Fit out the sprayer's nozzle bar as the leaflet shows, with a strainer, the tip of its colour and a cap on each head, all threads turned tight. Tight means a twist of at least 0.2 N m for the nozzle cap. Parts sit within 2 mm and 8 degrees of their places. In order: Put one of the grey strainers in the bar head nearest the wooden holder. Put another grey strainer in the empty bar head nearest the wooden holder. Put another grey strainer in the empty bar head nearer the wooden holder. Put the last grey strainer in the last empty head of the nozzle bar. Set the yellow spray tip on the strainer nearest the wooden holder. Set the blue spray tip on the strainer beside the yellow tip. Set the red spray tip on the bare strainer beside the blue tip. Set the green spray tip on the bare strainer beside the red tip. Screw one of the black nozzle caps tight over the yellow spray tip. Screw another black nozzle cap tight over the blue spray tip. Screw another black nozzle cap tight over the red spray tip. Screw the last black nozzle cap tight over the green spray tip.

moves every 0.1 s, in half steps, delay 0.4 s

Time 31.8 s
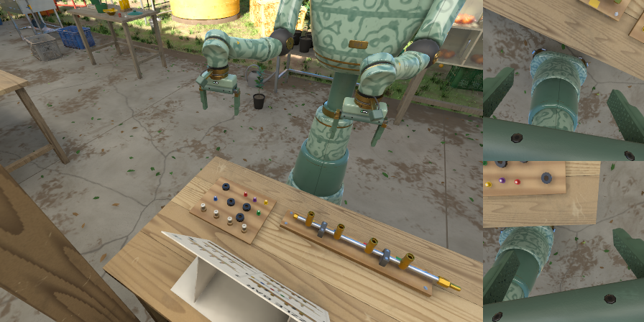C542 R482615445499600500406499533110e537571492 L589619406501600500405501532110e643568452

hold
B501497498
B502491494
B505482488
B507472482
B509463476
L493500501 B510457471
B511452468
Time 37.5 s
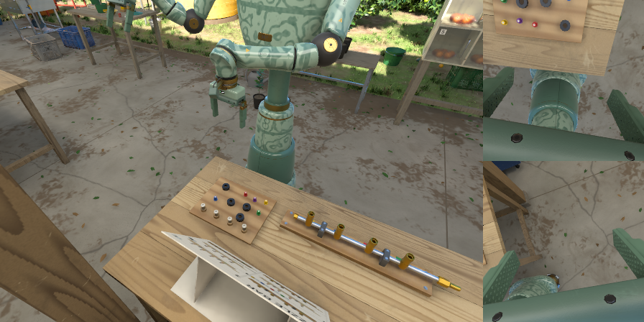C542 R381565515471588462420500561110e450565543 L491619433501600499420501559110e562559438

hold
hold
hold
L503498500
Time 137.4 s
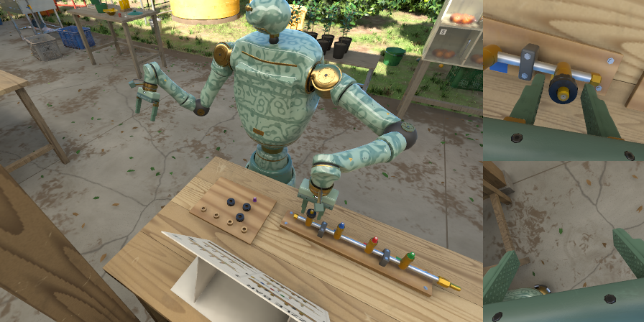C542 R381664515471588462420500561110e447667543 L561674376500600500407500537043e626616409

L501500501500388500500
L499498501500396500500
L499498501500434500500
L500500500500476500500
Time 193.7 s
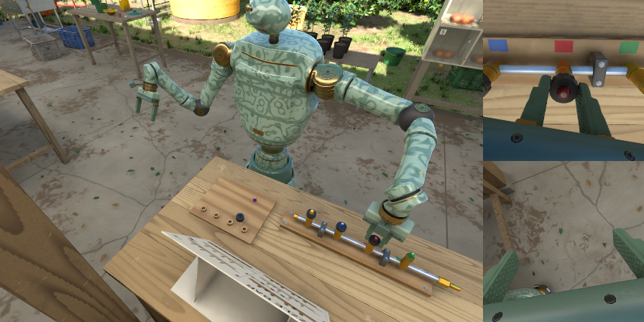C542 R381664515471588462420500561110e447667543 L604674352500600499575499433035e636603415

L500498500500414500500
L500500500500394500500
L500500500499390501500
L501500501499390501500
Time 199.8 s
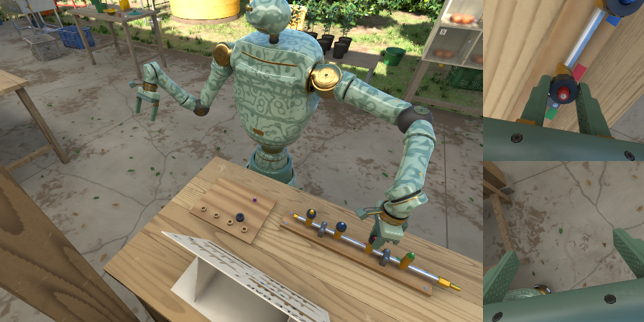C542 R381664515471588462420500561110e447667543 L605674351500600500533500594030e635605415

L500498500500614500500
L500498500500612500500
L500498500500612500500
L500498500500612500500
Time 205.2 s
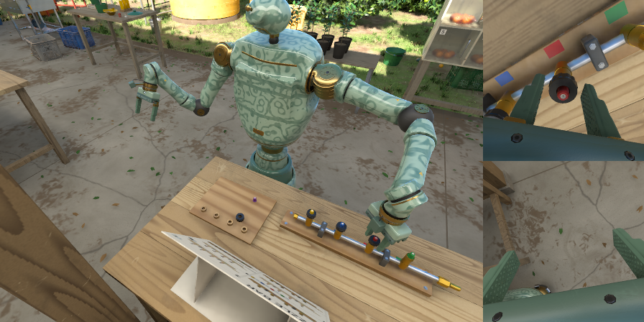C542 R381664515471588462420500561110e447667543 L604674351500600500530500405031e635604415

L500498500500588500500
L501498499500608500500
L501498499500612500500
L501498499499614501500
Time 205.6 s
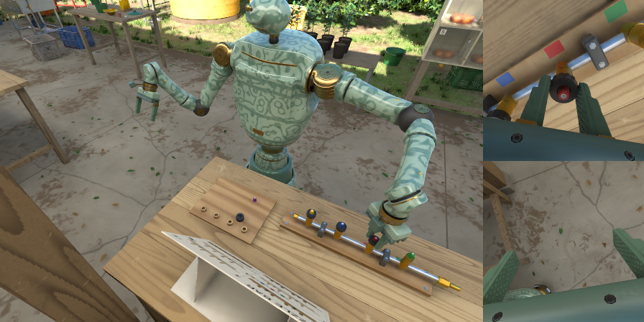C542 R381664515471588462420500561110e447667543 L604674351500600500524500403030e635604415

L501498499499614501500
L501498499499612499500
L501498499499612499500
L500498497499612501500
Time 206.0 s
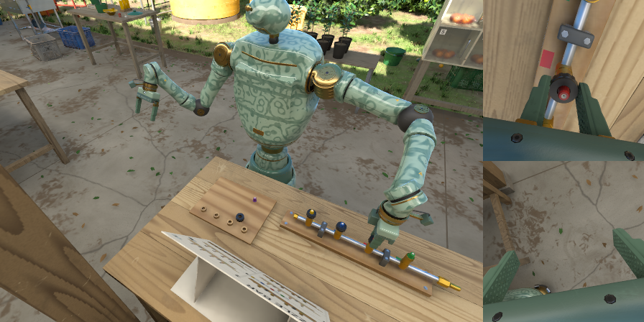C542 R381664515471588462420500561110e447667543 L604674352500600500448500415030e635604415

L500498497499614501500
L499498499499614501500
L499498499500612500500
L499498499499612501500
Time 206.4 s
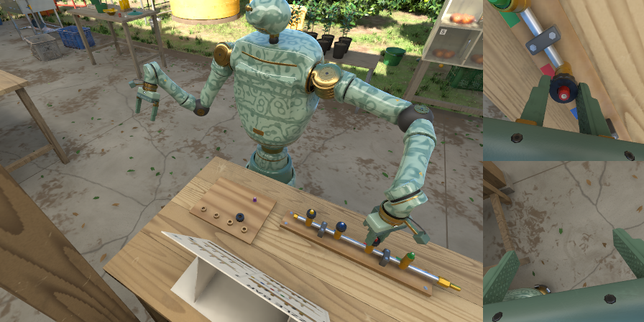C542 R381664515471588462420500561110e447667543 L605674352500600500402500481030e635604415

L499498499499612501500
L499498499499612501500
L499498499500612500500
L499498499500612500500
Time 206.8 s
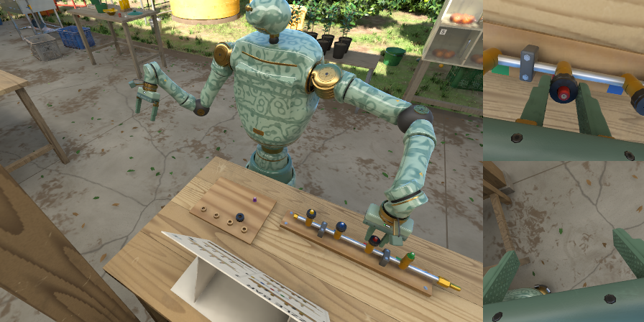C542 R381664515471588462420500561110e447667543 L605674352500600500427500568030e635605415

L499498499500612500500
L500498500499614501500
L500498500499612501500
L500498500500612500500
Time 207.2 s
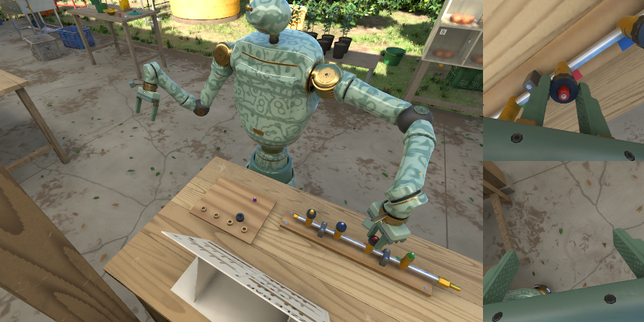C542 R381664515471588462420500561110e447667543 L605674351500600500491500600030e635605415

L499498501500612500500
L499496501500612500500
L499496501500612500500
L500496500500612500500
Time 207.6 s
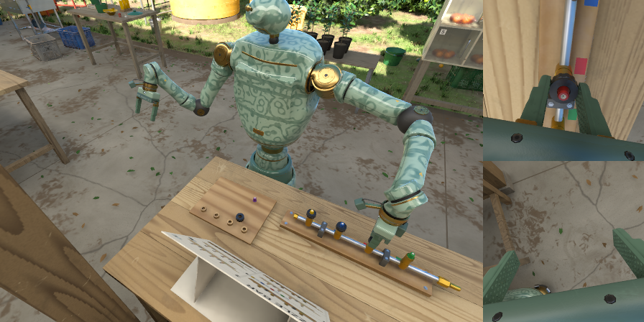C542 R381664515471588462420500561110e447667543 L605674351500600500568500573030e635605415

L500496500500614500500e500496500
L500496500500614500500
L500496500500604500500
L500496500500566500500
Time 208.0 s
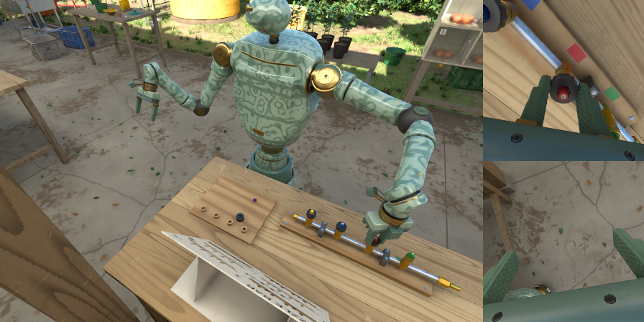C542 R381664515471588462420500561110e447667543 L605674351500600500599500489030e635606415

hold
hold
hold
L500496500500500500514
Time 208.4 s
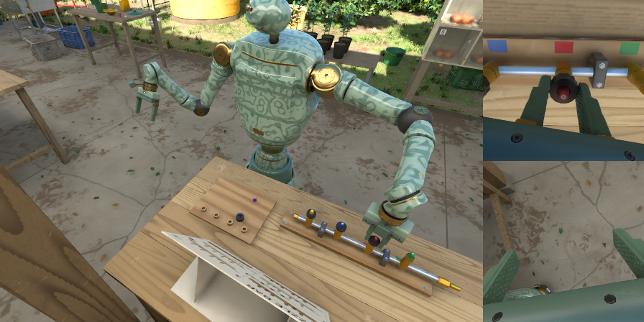C542 R381664515471588462420500561110e447667543 L605674351500600500571500429030e635605415

hold
hold
hold
L501500501500474500500
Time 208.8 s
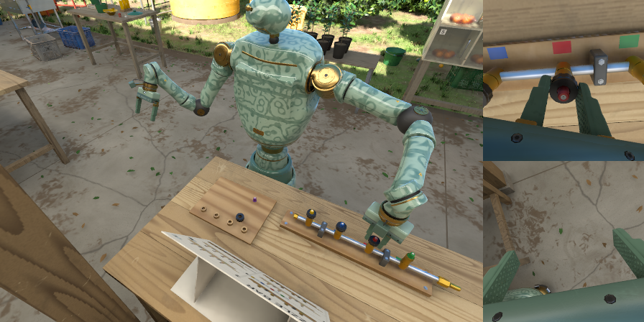C542 R381664515471588462420500561110e447667543 L605674351500600500567500426031e635605415

L501500501500430500500
L501500501500400500500
L500500500500390500500
L500498500500388500500
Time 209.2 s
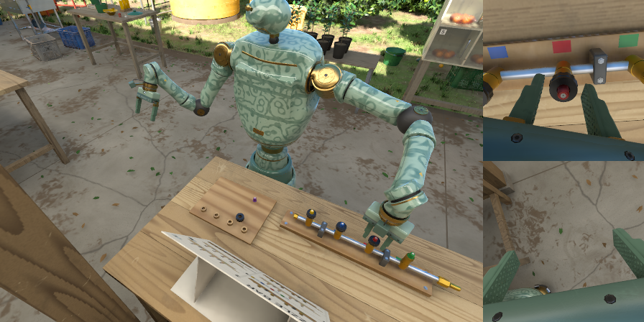C542 R381664515471588462420500561110e447667543 L604674351500600500572500431044e635605415

L499498501500388500500
L500500503500388500500
L501500501501388499500
L500498500501388499500
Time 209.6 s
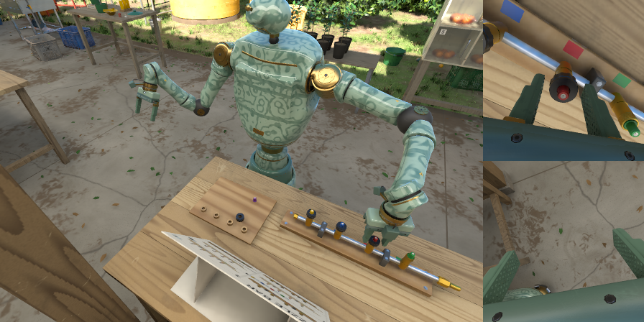C542 R381664515471588462420500561110e447667543 L605674351500600500600500492044e635605415

L500498500500388500500
L500500500500388500500
L501500501500388500500
L500500500500388500500
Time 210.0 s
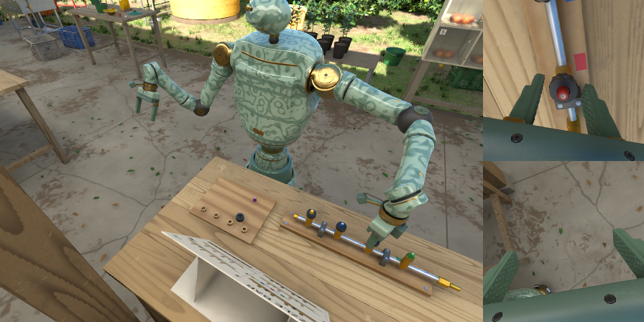C542 R381664515471588462420500561110e447667543 L605674351500600500573499568044e635605415

L500498500500388500500
L499498501500388500500
L501498501500388500500
L501500501500388500500
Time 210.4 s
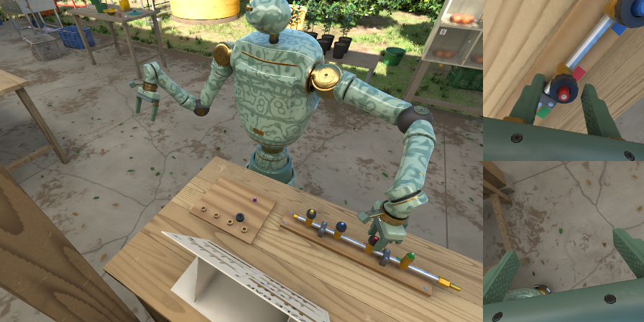C542 R381664515471588462420500561110e447667543 L605674351500600500498500600044e635605415

L500500500501388501500
L500498500501388501500
L500498500500388500500
L500500500500388500500
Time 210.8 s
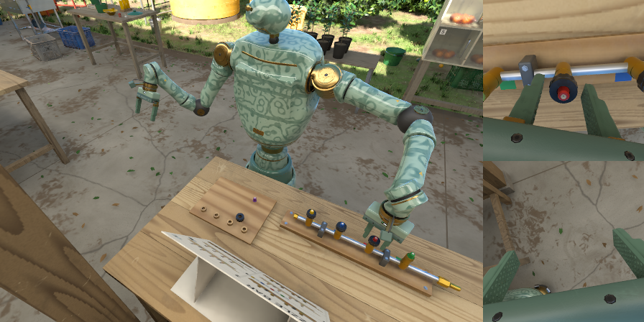C542 R381664515471588462420500561110e447667543 L605674351500600500425500566044e636605415

L500500500500390500500
L500498500500388500500
L500498503500388500500
L500500503500388500500e501490499
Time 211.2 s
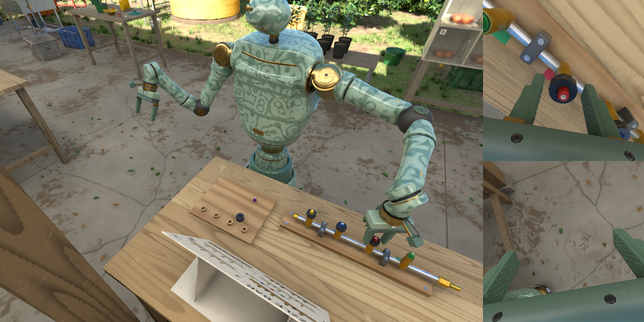C542 R381664515471588462420500561110e447667543 L605674351500600500401500488044e636605415

L501500501500388500500
L501498499500388500500
L501500501500388500500
L500498500500414500500
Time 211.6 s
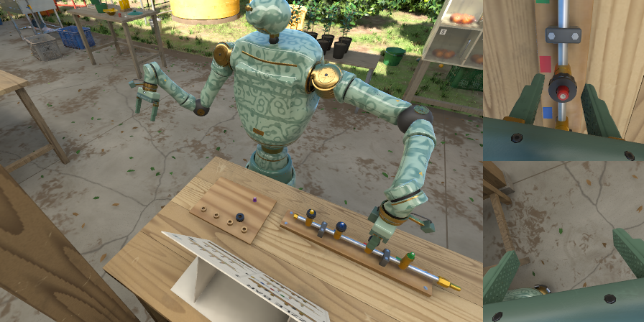C542 R381664515471588462420500561110e447667543 L605674352500600500451500413044e636604415

L500498500500458500500
hold
hold
L499500501500500500468
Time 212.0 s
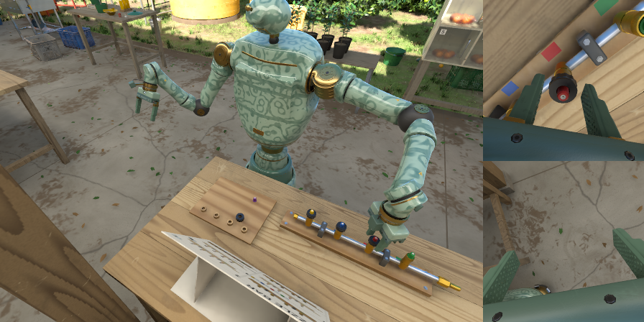C542 R381664515471588462420500561110e447667543 L605674351500600500519500402044e635604415

hold
hold
hold
L501498499500508500500
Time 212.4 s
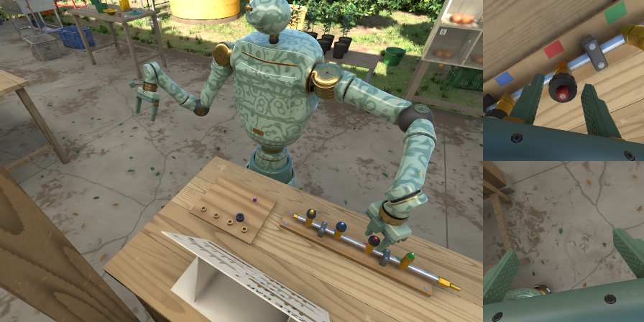C542 R381664515471588462420500561110e447667543 L605674351500600500530500404044e635604415

L500498500500544500500
L501498499499580501500
L501498499499598501500
L501498499500602500500
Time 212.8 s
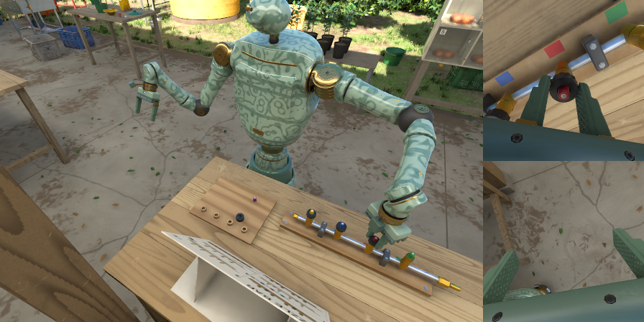C542 R381664515471588462420500561110e447667543 L604674351500600500529500404030e635604415

L501498499500604500500
L501498499500604500500
L501498499500602500500
L501498499500602500500
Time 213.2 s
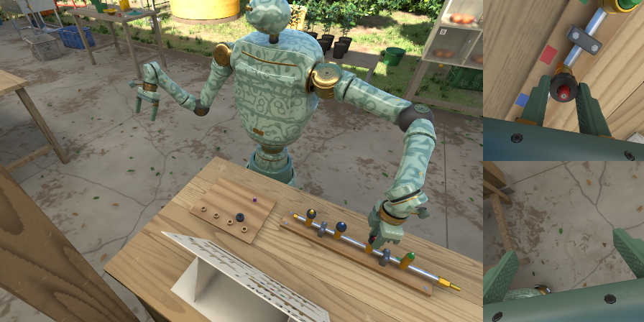C542 R381664515471588462420500561110e447667543 L604674352500600500472500404030e635604415

L501498499499604501500
L500498497499604501500
L500498497499602501500
L500498497499602501500
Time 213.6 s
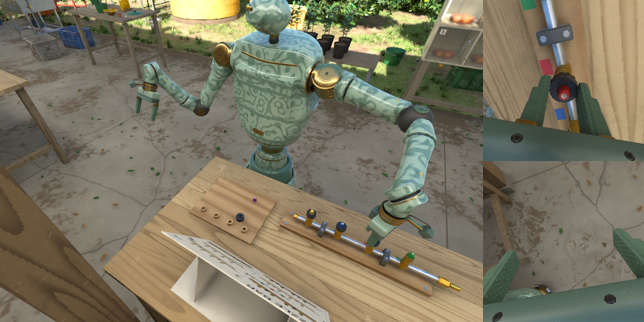C542 R381664515471588462420500561110e447667543 L605674352500600500413500450030e635604415

L500498497499604501500
L499498499499604501500
L499498499499602501500
L500498500500600500500
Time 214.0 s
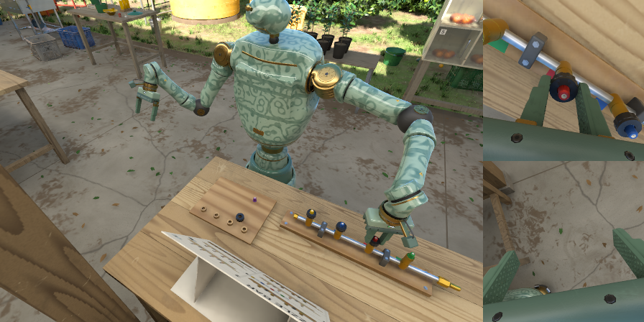C542 R381664515471588462420500561110e447667543 L605674352500600501403500524030e635605415

L500498500500594500500
L500498500500582500500
L503498500500564500500
L503498500500548500500
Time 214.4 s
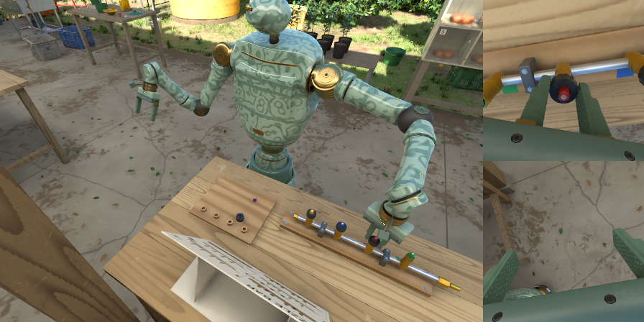C542 R381664515471588462420500561110e447667543 L605674351500600500445500584030e635605415

L501498499500534500500
L500498500500526500500
L500498500497522500500
L501498499499518501500
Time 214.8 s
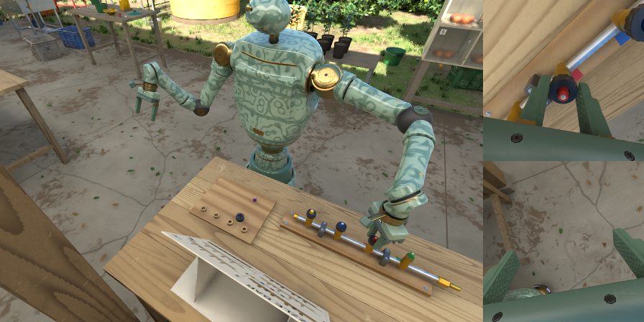C542 R381664515471588462420500561110e447667543 L604674351500600501496499600031e635605415

hold
hold
hold
L500498500499502499513
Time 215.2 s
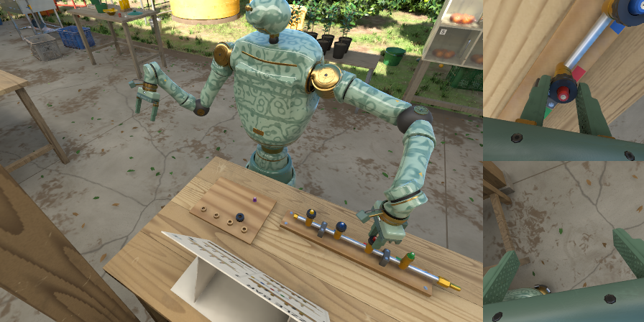C542 R381664515471588462420500561110e447667543 L604674351500600500514500599031e635605415

hold
hold
hold
L501488501500496500500
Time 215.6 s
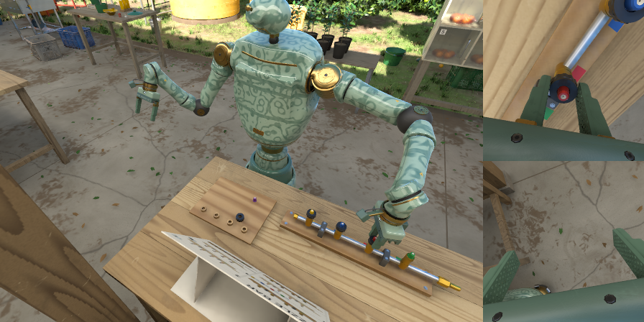C542 R381664515471588462420500561110e447667543 L604674351500600501515500599030e635605415

L501468501500488500500
L484452504500480500500
L456446516500472500500
L428458524500466500500
